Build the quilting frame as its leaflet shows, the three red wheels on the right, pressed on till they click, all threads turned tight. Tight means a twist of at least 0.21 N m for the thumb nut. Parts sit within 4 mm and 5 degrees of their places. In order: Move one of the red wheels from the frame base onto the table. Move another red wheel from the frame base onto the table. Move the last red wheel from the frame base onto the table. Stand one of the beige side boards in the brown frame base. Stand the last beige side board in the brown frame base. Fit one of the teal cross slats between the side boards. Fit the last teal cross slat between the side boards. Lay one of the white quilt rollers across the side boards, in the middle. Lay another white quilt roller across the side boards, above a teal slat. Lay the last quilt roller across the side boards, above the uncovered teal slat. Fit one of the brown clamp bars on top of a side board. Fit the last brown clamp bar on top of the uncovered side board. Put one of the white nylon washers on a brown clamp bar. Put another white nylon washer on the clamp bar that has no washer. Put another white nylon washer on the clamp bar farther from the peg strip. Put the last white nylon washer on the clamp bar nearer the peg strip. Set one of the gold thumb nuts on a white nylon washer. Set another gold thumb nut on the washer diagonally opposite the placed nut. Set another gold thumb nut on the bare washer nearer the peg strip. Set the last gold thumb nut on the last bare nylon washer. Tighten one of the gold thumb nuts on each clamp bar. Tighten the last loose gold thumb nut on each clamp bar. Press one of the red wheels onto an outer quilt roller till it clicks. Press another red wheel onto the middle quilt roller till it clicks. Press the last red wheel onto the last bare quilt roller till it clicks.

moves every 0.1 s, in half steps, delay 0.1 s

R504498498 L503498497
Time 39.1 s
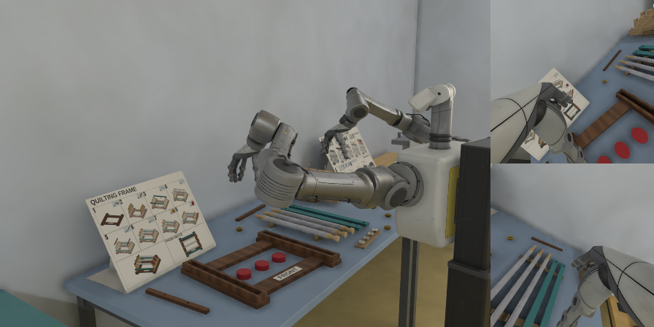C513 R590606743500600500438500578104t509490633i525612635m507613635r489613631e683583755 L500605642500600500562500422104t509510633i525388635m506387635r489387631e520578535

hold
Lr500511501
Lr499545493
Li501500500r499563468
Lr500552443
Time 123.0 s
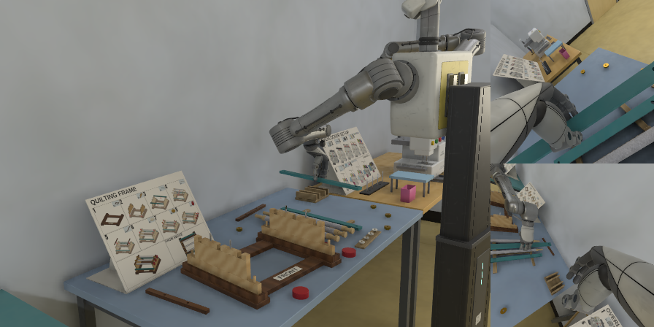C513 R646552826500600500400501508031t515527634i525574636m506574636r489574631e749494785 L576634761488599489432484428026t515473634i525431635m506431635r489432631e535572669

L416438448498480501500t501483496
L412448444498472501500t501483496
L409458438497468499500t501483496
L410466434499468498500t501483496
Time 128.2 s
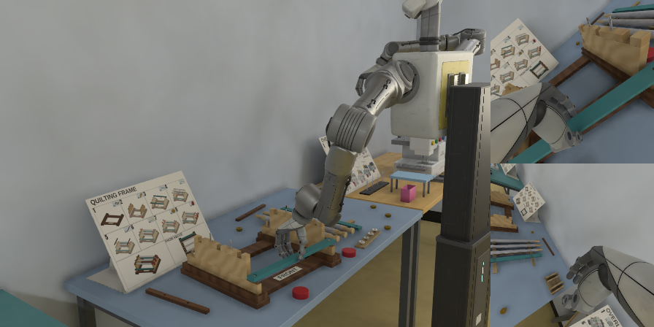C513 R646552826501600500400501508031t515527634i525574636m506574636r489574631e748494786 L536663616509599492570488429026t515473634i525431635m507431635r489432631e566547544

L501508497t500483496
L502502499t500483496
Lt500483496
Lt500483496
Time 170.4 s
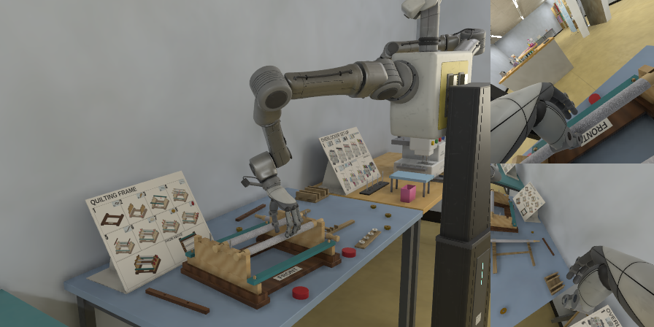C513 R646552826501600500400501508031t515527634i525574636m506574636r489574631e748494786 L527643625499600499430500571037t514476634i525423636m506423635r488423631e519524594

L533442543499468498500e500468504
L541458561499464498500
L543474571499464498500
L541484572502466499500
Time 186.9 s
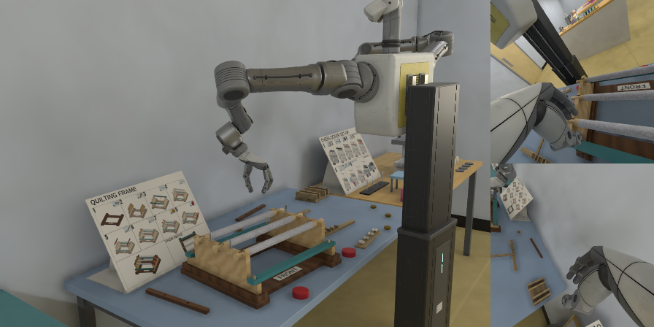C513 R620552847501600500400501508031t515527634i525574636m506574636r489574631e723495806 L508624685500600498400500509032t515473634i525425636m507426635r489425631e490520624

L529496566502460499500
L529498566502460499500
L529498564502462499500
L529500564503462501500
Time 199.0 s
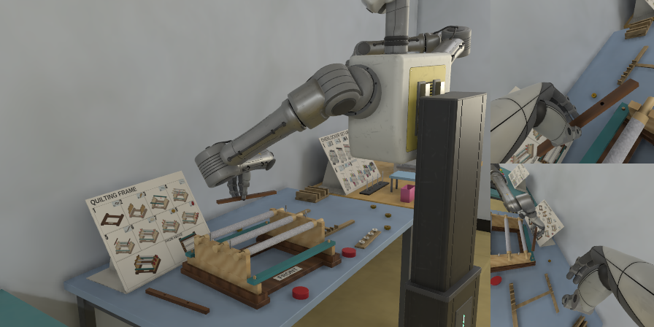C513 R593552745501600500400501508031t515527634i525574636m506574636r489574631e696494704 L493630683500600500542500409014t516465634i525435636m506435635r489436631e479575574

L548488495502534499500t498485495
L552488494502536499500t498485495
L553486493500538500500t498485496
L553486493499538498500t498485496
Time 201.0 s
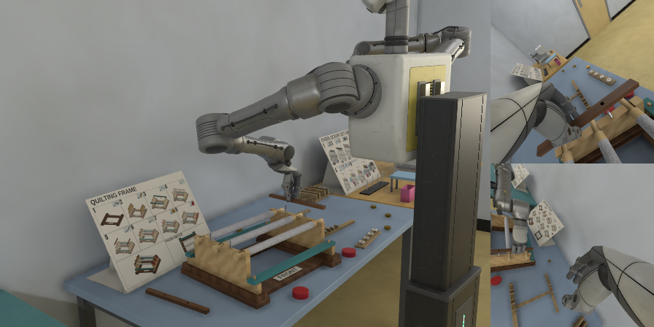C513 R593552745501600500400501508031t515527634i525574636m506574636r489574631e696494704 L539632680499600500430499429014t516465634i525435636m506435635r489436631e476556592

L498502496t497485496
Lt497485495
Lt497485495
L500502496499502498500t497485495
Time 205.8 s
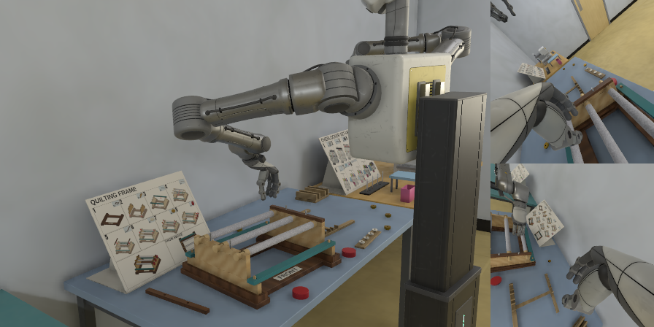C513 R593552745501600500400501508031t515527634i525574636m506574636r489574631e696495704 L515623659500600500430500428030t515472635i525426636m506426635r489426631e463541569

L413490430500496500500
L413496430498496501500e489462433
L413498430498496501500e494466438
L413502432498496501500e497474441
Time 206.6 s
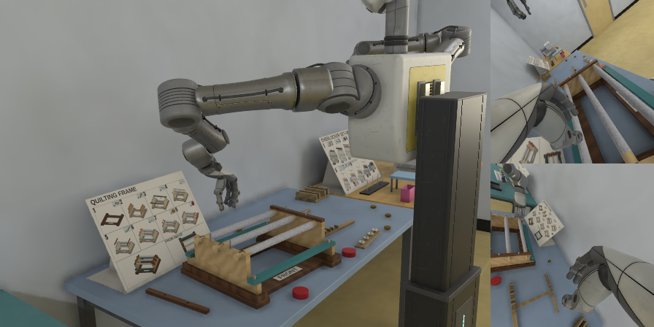C513 R593552745501600500400501508031t515527634i525574636m506574636r489574631e696494704 L479623631500600501435501424030t515472635i525426636m506426635r489426631e460528539

L418520428498496501500
L421524431500494500500
L423530430e507516471
L427536429498496501500e507518475
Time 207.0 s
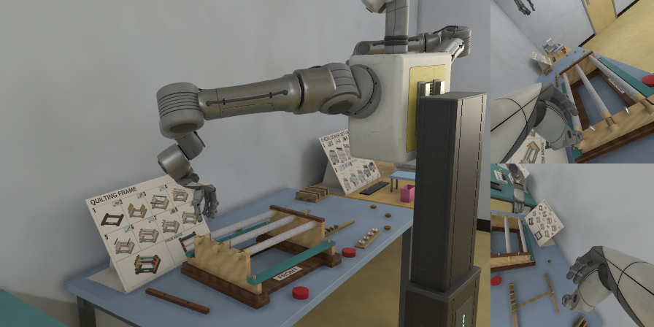C513 R593552745501600500400501508031t515527634i525574636m506574636r489574631e696494704 L462628616501600501437501422030t515472635i525426636m506426635r489426631e462530528

L430544430498496501500e508528482
L437554433498496501500e508538488
L441562436500496500500e508542494
L449572439500496500500e508550503
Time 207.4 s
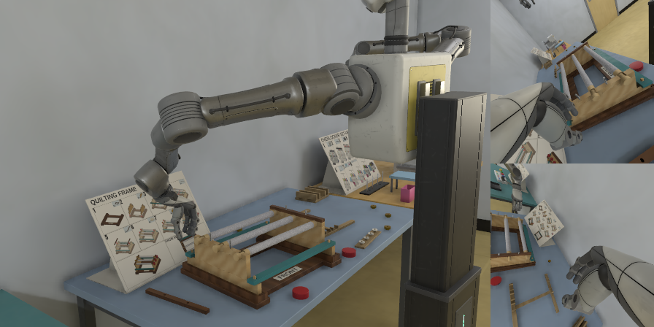C513 R593552745501600500400501508031t515527634i525574636m506574636r489574631e696494704 L448638602501600500439501420030t515472635i525426636m506426635r489426631e464535523

L455580445499494503500e508558510
L466590456499494503500e511568517
L475596465e512574530
L484596478500496500500e515578541
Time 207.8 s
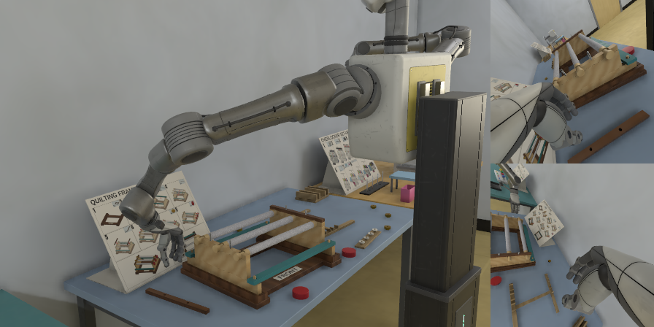C513 R593552744501600500400501508031t515527634i525574636m506574636r489574631e696494705 L439656591501600500442501418030t515472635i525426636m506426635r489426631e466547524

L493590488e518574544
L500572494499498503500e516560539
L501548497
L502524499
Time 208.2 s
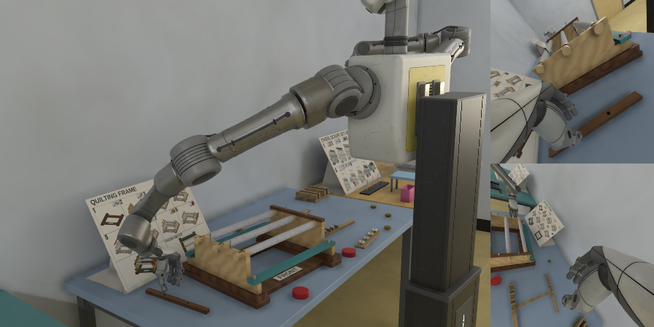C513 R592552745501600500400501508031t515527634i525574636m506574636r489574631e696495704 L437673588501600500444501417030t515472635i525426636m506426635r489426631e469562531

hold
hold
hold
hold
hold
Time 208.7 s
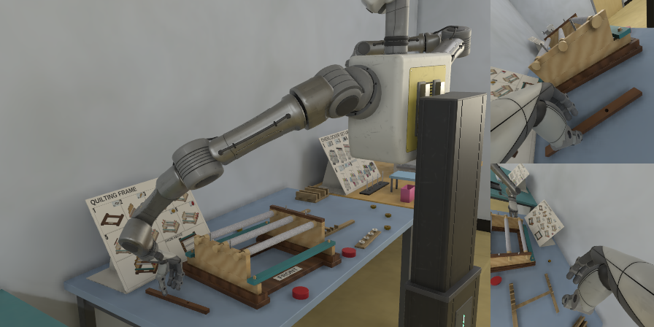C513 R593552744501600500400501508031t515527634i525574636m506574636r489574631e696495704 L437675588500600500444500417030t515472635i525426636m506426635r489426631e470565533

L503496501
hold
hold
L502500499
L502510499
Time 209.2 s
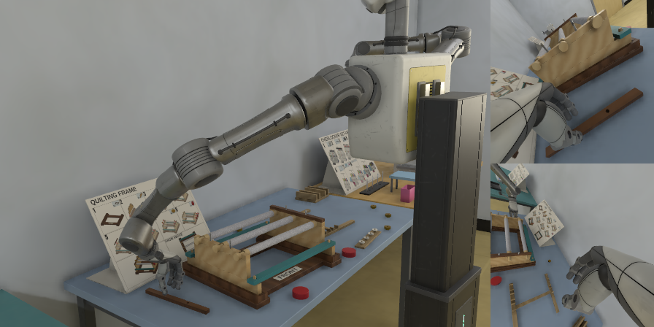C513 R593552745501600500400501508031t515527634i525574636m506574636r489574631e696495704 L437675589500600500444500417030t515472635i525426636m506426635r489426631e470564533

L501522497
L501528497
L502528499
L504516498
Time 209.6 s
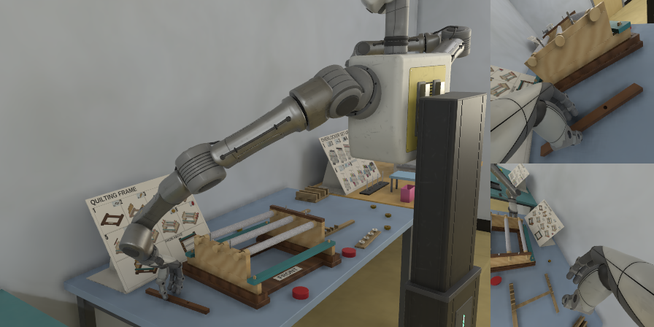C513 R593552745501600500400501508031t515527634i525574636m506574636r489574631e696495704 L437679589501600500444500417030t515472635i525426636m506426635r489426631e471568536

hold
L501498497
hold
hold
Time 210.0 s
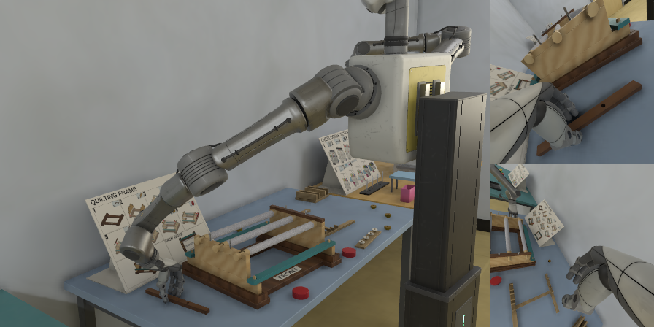C513 R593552745501600500400501508031t515527634i525574636m506574636r489574631e696495704 L437681588500600500444500417030t515472635i525426636m506426635r489426631e472570537

Lt501496500i500504500m500502500r500502500
Lt501493500i500507500m500505500r500505500
Li500507500m500505500r500505500
L502498499t501494500i500507500m500505500r500505500
Lt501494500i500507500m500505500r500505500
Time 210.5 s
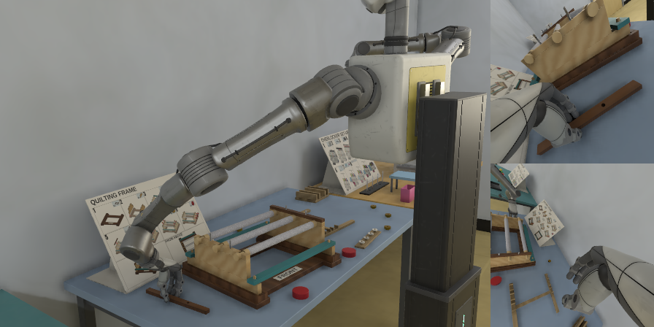C513 R593552745501600500400501508031t515527634i525574636m506574636r489574631e696495705 L437681589500600500444500417020t516467635i525432636m506431635r489430631e472570537

Lt500499499i499502499m500505500r500505500
Lm500505500r500505500
Lt501491498i499507498m500501499r500507500
Lt502484496i499509498m500500499r500501500
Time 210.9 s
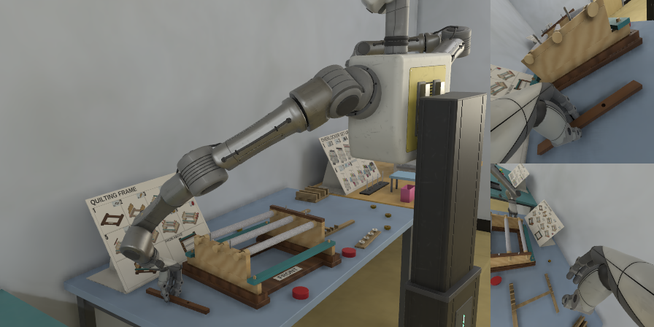C513 R593552745501600500400501508031t515527634i525574636m506574636r489574631e696495704 L437681589500600500444500417016t516467635i525435636m506436636r489436632e472570537

Lt502479494i499510497m500501498r500502499
L502496499t502480494m500503499r500504498
L502482499t502482495r500504499
L502462499t502482495
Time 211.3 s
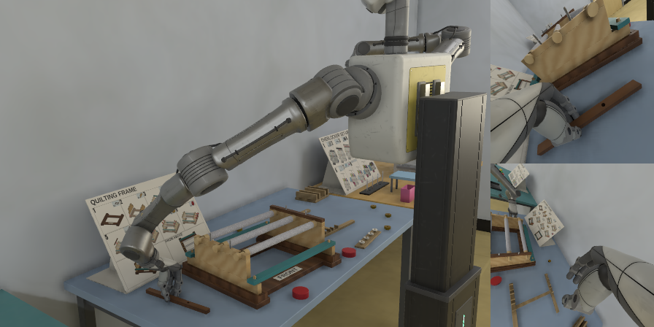C513 R593552745501600500400501508031t515527634i525574636m506574636r489574631e696495704 L437681589500600500444500417014t516465635i525436636m507435635r489436632e472570537

L508436503t502482495e479444465
L518418508500502500500t502482495r500504498e475428461
L530406516500506500500t502482495e477422460
L542406524502508499500t502482495e482426466
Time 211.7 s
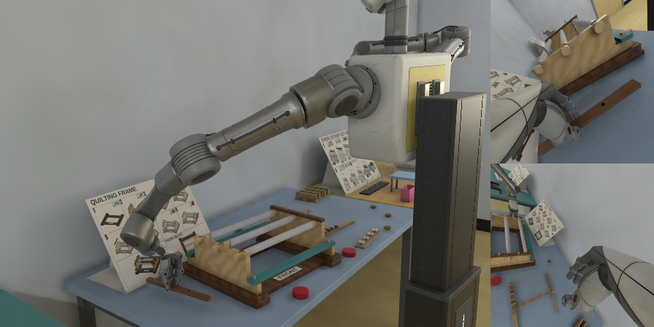C513 R592552744501600500400501508031t515527634i525574636m506574636r489574631e696494704 L438669590500600500443500418014t516465635i525436636m507435635r489436632e468559529

L549406529501508497500t502482495r500503499e487428473
L551406529499510498500t502482494e487432484
L552410531499510498500t502482494e489436489
L553410534501510497500t502482494e492444492
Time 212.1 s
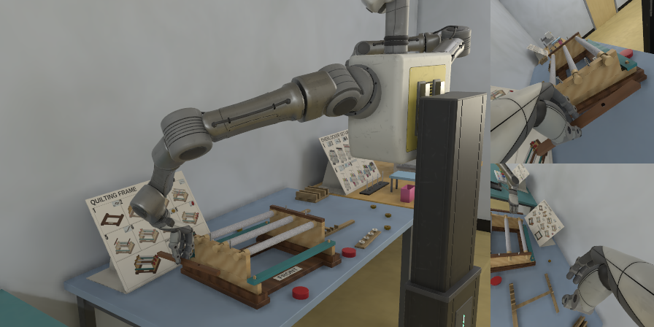C513 R593552744501600500400501508031t515527634i525574636m506574636r489574631e696494705 L446653595499600500439500421014t516465635i525436636m507435635r489436632e465543522

L558416536501508497500t501482495e494450496
L562420539499508498500t501483495e493454505
L566432544500508500500t501482495e493462514
L569448545500510500500t501482494
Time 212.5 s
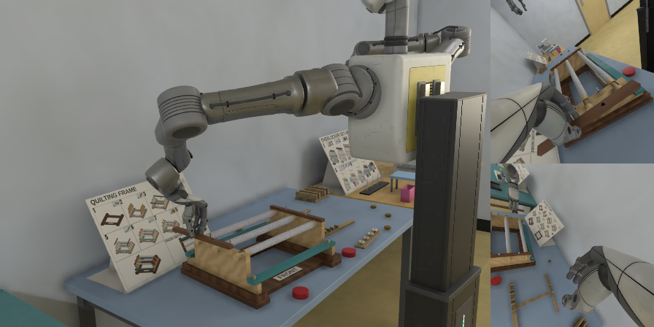C513 R593552744501600500400501508031t515527634i525574636m506574636r489574631e696495705 L459633603500600500434500425014t516465635i525436636m507435635r489436632e464531521

L560484540501508497500t501482494
L545514531501506497500t501482494i499510497
L526534515t501483494
L509536505t501483495
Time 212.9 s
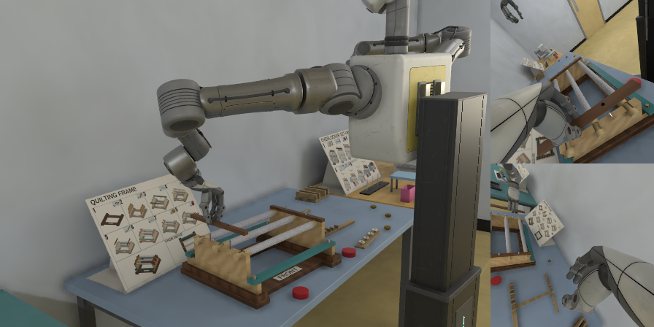C513 R593552745501600500400501508031t515527634i525574636m506574636r489574631e696495705 L471628612500600500430500429013t516465635i525436636m507435635r489436632e463529525

L501524497t501483495r500504498
L501508497t501482495
Lt501482495
Lt501482495r500503499
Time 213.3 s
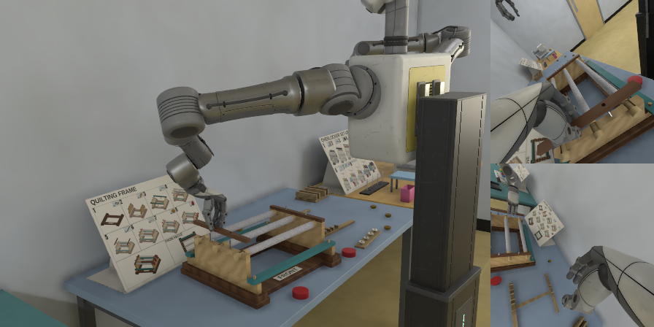C513 R592552745501600500400501508031t515527634i525574636m506574636r489574631e696495704 L472634613500600500429500429014t516465635i526436636m507435635r489436631e463533527

L501498497t501482495
Lt501482494
Lt501482494
L500498496t501482494
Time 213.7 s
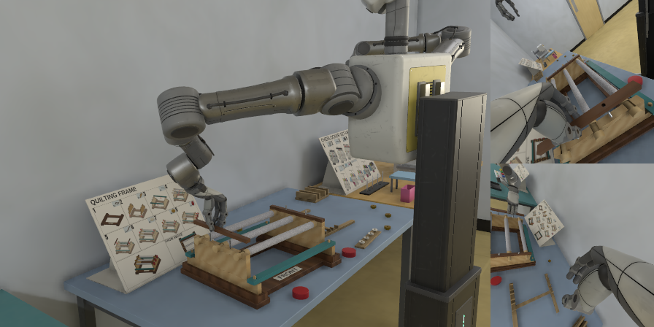C513 R593552745501600500400501508031t515527634i525574636m506574636r489574631e696495705 L472634613500600500429500429013t516465635i526436636m507435635r489436632e463533527

Lt501482495
Lt501482495
Lt501482495
Lt501482494
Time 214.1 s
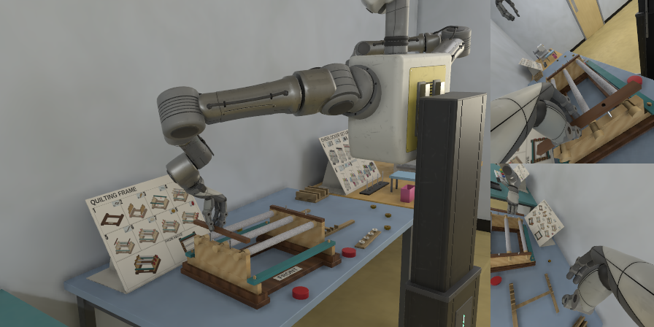C513 R593552745501600500400501508031t515527634i525574636m506574636r489574631e696495704 L472634613500600500429500429013t516465635i526436636m507435635r489436632e463533526

L499504498t501482494
L499512498499502498500t501482494
L499516498498502496500t501482495
L500512500t501482495
L500508500t501482495
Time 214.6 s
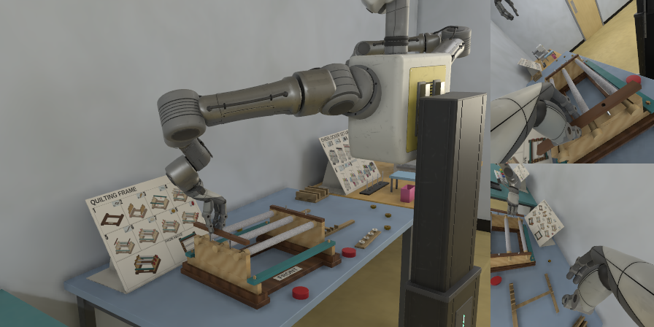C513 R593552745501600500400501508031t515527634i525574636m506574636r489574631e696495705 L472635612501600500429501430013t516465635i526436636m507435635r489436632e463535527

L501510497t501482494
L501510497t501482494
L501506497t501482494
Lt501482495
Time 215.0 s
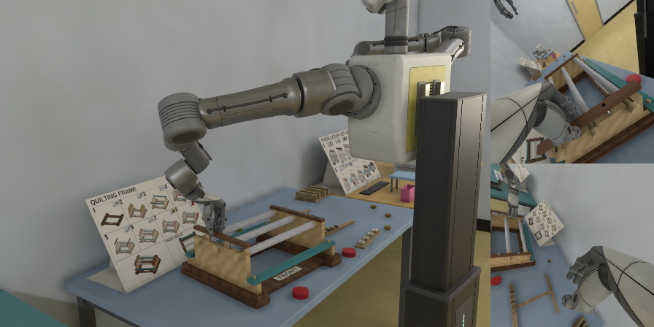C513 R593552745501600500400501508031t515527634i525574636m506574636r489574631e696495704 L472638613502600499429501430013t516465635i526436636m507435635r489436632e463537528

Lt501482495
Lt501482495
L501504497t501482494
L501512497t501482494e499506509
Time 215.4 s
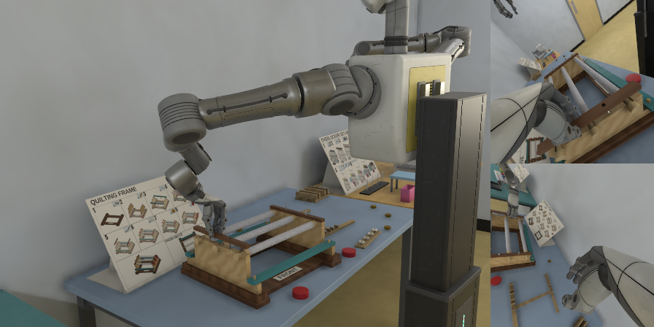C513 R593552745501600500400501508031t515527634i525574636m506574636r489574631e696495704 L472639613502600500429501430013t516465635i526436636m507435635r489436632e463537528

L501518497t501482494e499510513
L501516497t501482494r500504498
L501514497t501482495
L501510497t501482495
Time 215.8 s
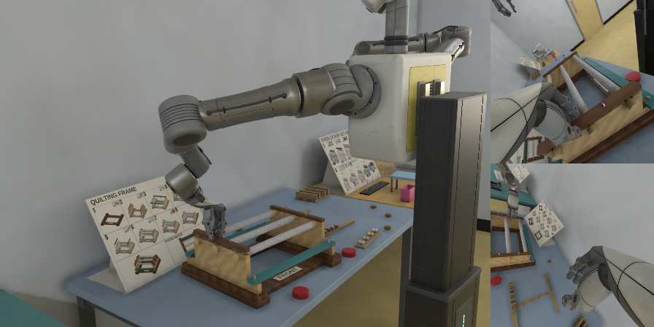C513 R593552745501600500400501508031t515527634i525574636m506574636r489574631e696494705 L472642612502600499429501430013t516465635i526436636m507435635r489436632e463538530

L499506498t501482495r500503499
L501504497t501482494
L501502497t501482494
Lt501482494
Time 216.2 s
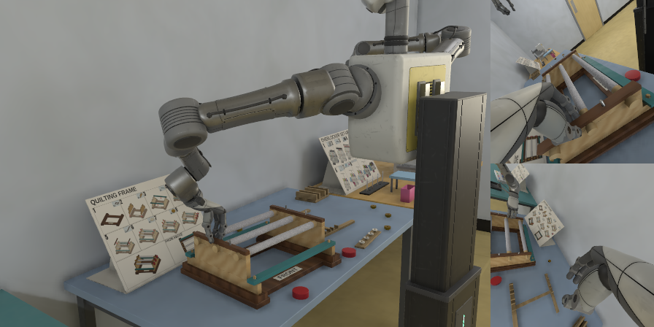C513 R593552745501600500400501508031t515527634i525574636m506574636r489574631e696494704 L472644612502600500429501430013t516465635i526436636m507435635r489436631e463540530

Lt501482494
Lt501483494
Lt501483495
Lt500491498i499505499m500501500r500502499
Lt500500501i500500501m500500501r500500501
L501500497t500501500i500499500m500499500r500499500
Lr500499500
Lt500500499i500499499m500499499r500499499
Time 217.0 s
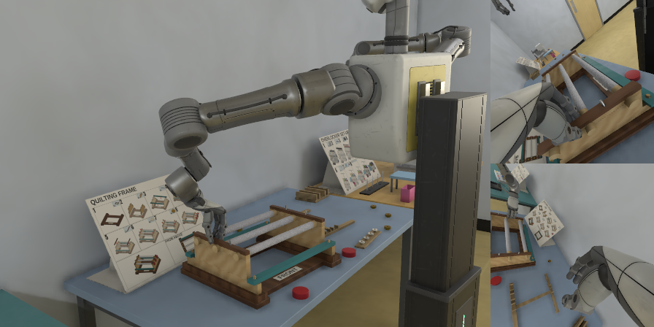C513 R593552745501600500400501508031t515527634i525574636m506574636r489574631e696494705 L472644612502600500429501430017t516467636i526435637m507434636r489435632e463540530

Lt500501500m500498500r500498500
Lt499504500i500495500m500495500r500495500
Lt499506499i499490499m500492500r500492500
Lt499504499i499492499m500495500r500494500
Lt500501499i499497499m500498500
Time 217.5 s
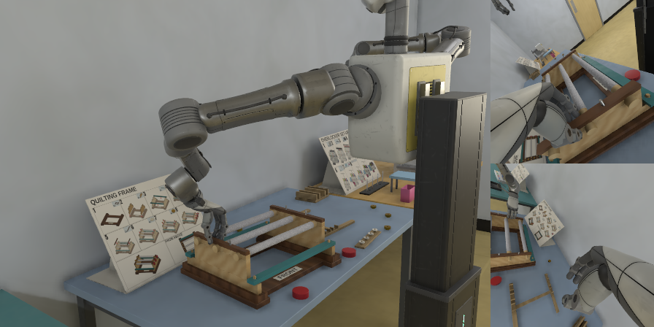C513 R593552745501600500400501508031t515527634i525574636m506574636r489574631e696494705 L472644612502600499429501430025t515471635i526429636m507429635r489430631e463540530

Li500501500
Rt499496501i500505501m501502500r500499499
Rt497485502i500518503m501512501r500487492
Rt495473500i500528501m501525501r500472474
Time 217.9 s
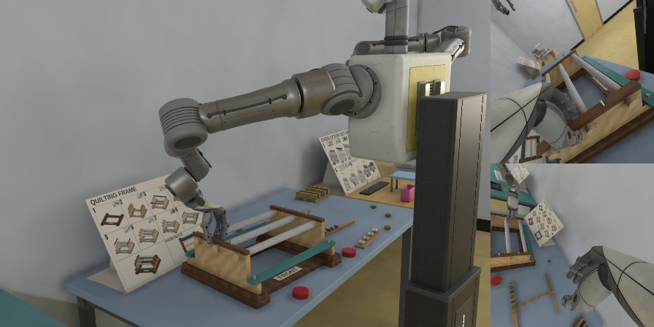C513 R593552745501600500400501508036t514525635i525577636m507576636r489573630e696494705 L472644612502600499429501430029t515472634i525427635m507427635r489427631e463540530

Rt495469498i500527499m500532500r500471452
Rt497477497i500520497m500526498r501484456
Rr501499471
Rm500505499r501501488
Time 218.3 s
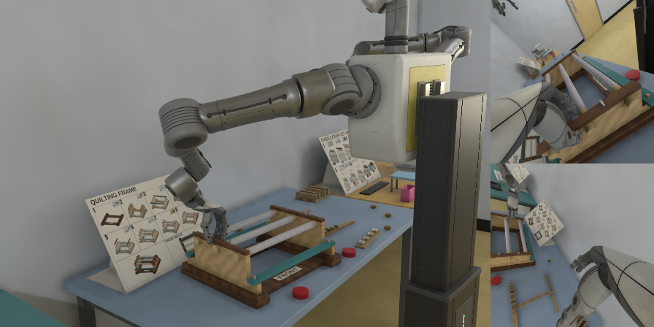C513 R593552745501600500400501508099t509493634i526608636m507608636r489542584e696494704 L472644612502600499429501430029t515472634i525427635m507427635r489427631e463540530

Rr500501495
R501500497t501503501i500501500m500498500 L502496499
R503516501t501507501i500497500m500494500 L502480499
R503536503500502500500t502510501i500493500m500491500 L499460498500498500500
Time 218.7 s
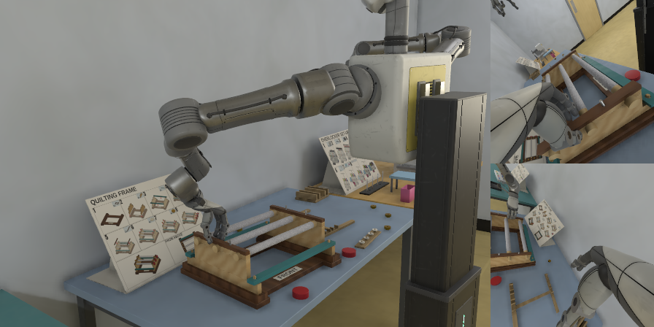C513 R593553745501600500400501508104t509491633i525611635m507612635r489543572e696494705 L472644612502600499429501430029t515472634i525427635m507427635r489427631e463540530

R503562503t502511500i500491500m500490500 L493436494500490500500
R505584502500504500500t502509500i500491500m500490500 L486414488500482500500e501436465
R509598496t501509500i500490500m500490500 L480402482500474500500e505424455
R509604490503506501500t501509500i500490500m500489500 L472398479500470500500e511426452
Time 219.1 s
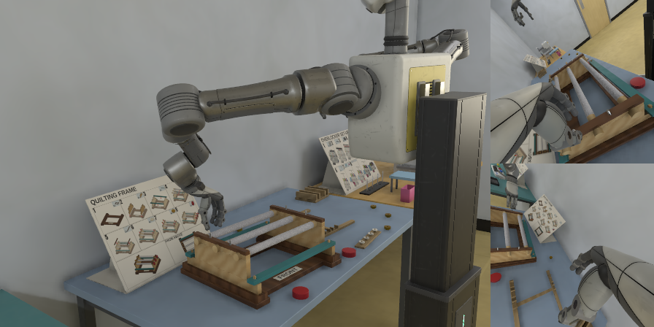C513 R593567746501600499400501510078t511505634i525599636m507599635r489543572e695497706 L469629611502600500435501424029t515472634i525427635m507427635r489427631e463531525

R511604485503506501500t502510500i500490500m500489500 L468400474500470500500
R513604479t502509500i500490500m500489500 L465400473500470500500
R518604475501504502500t501509500i500490500m500489500 L464398472500470500500
R521604472501506502500t501509500i500489500m500489500 L464398472500470500500
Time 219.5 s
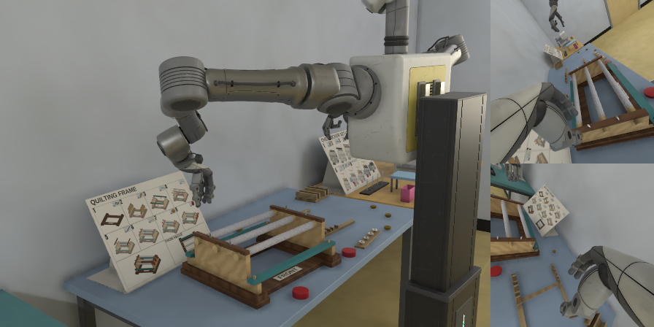C513 R595589743501600500401501513052t513517634i525585636m507585635r489543572e694503708 L463608606501600500454501411029t515472634i525427635m507427635r489427631e467516513

R524602470502506499500t502509500m500495500 L465400473500470500500
R527600467502504499500t501504500i500494500m500495500 L465400473500470500500
R531598465501504502500t501503500i500496500m500496500 L465400473498470501500
R535596464501504502500t500501500m500499500 L465400473498470501500
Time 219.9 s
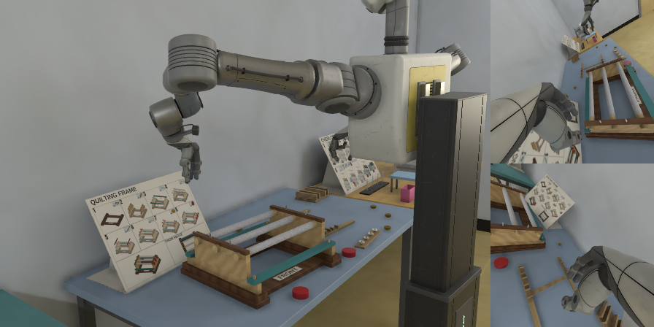C513 R600611737501600500401501516034t514525634i525575636m507576635r489543572e695511710 L455587601500600500475501403029t515472634i525427635m507427635r489427631e473504502

R538596462501506502500t501507499i500495499m500497499r500500498 L465400473500470500500
R542594461t500502500i500499500m500499500r500500499 L465400473500470500500
R547592461502504499500t500504499i500498499m500497499 L466402475498472501500
R547590463502504499500t500499500i500502500m500500501r500500501 L469410478498474501500
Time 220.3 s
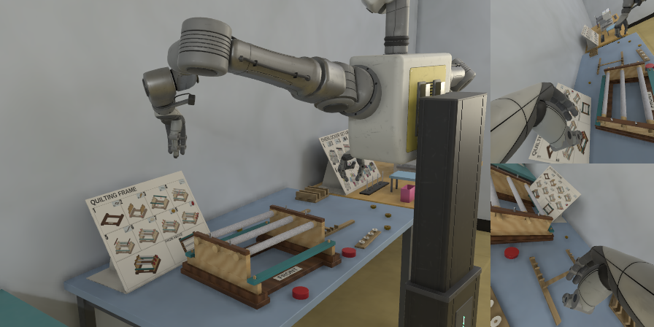C513 R607628730500600499402500519027t515530634i525571635m507573635r489544570e700525707 L448569596500600500494500400029t515472634i525427635m507427635r489427631e481497494

R549588462501506502500m500501500 L476430484500480500500
R551588461 L483450490500488500500
R554588463500504500500 L491474495500494500500
R554588464502504499500 L497490497
